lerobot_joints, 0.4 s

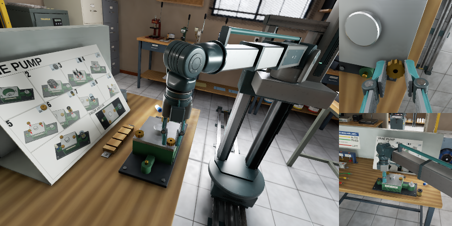R joints 35 91 167 167 0 -91 129, 703 -451 97, 0 0 -100, -28 96 0, 25. Torso joints 676. Base. Camera 1087 -390 411, -85 -17 -51, -26 96 12
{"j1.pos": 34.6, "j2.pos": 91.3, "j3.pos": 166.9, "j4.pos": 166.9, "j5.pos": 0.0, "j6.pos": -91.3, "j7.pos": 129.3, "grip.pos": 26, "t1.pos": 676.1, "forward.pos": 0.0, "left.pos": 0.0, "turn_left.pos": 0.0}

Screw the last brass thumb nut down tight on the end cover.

{"j1.pos": 34.6, "j2.pos": 91.3, "j3.pos": 167.1, "j4.pos": 167.1, "j5.pos": 0.0, "j6.pos": -91.3, "j7.pos": 166.5, "grip.pos": 37, "t1.pos": 676.1, "forward.pos": 0.2, "left.pos": 0.0, "turn_left.pos": 0.0}
